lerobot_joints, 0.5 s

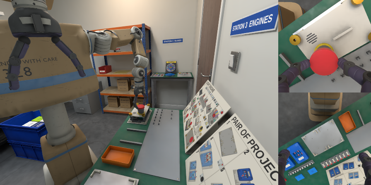R joints 134 -10 -91 85 -84 43 98, 284 10 1228, 0 0 -100, 0 100 0, 126, tips 0 -74 146, 0 74 147. L joints 54 111 -113 132 -35 -23 8, 59 489 896, 0 0 -100, -4 100 0, 48, tips 0 32 146, 0 -33 146. Torso joints 605. Base. Camera 674 -28 1287, -72 60 -34, 66 75 -7
{"right_j1.pos": 133.7, "right_j2.pos": -10.4, "right_j3.pos": -90.8, "right_j4.pos": 85.1, "right_j5.pos": -83.9, "right_j6.pos": 43.3, "right_j7.pos": 97.7, "right_grip.pos": 100, "right_thumb_x.pos": 0.0, "right_thumb_y.pos": -74.4, "right_thumb_z.pos": 146.1, "right_index_x.pos": 0.0, "right_index_y.pos": 73.6, "right_index_z.pos": 146.7, "left_j1.pos": 54.1, "left_j2.pos": 111.3, "left_j3.pos": -112.7, "left_j4.pos": 132.2, "left_j5.pos": -35.1, "left_j6.pos": -23.4, "left_j7.pos": 8.4, "left_grip.pos": 38, "left_thumb_x.pos": 0.0, "left_thumb_y.pos": 31.6, "left_thumb_z.pos": 145.6, "left_index_x.pos": 0.0, "left_index_y.pos": -33.1, "left_index_z.pos": 146.1, "t1.pos": 605.1, "forward.pos": 0.0, "left.pos": 0.0, "turn_left.pos": 0.0}

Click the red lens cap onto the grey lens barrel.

{"right_j1.pos": 133.8, "right_j2.pos": -10.5, "right_j3.pos": -90.9, "right_j4.pos": 85.0, "right_j5.pos": -83.9, "right_j6.pos": 43.3, "right_j7.pos": 97.6, "right_grip.pos": 100, "right_thumb_x.pos": 0.0, "right_thumb_y.pos": -74.4, "right_thumb_z.pos": 146.1, "right_index_x.pos": 0.0, "right_index_y.pos": 73.6, "right_index_z.pos": 146.8, "left_j1.pos": 54.0, "left_j2.pos": 110.2, "left_j3.pos": -114.1, "left_j4.pos": 131.1, "left_j5.pos": -33.5, "left_j6.pos": -23.7, "left_j7.pos": 7.8, "left_grip.pos": 25, "left_thumb_x.pos": 0.0, "left_thumb_y.pos": -2.7, "left_thumb_z.pos": 131.6, "left_index_x.pos": 0.0, "left_index_y.pos": 15.1, "left_index_z.pos": 123.0, "t1.pos": 605.0, "forward.pos": -0.1, "left.pos": 0.0, "turn_left.pos": 0.0}
